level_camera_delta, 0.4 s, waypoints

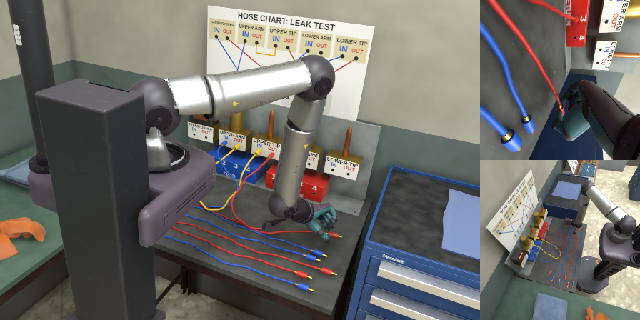R 312 762 980, 71 67 -21, 29 0 96, 4, tips 18 33 106, 18 59 109, 6 45 62, -10 43 55, -22 42 50. Base. Camera 802, 2 47 88, 100 -5 0

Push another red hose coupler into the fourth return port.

R469437537498466504496t501513493i504486491m500501500r500500500l500500500 B500500500
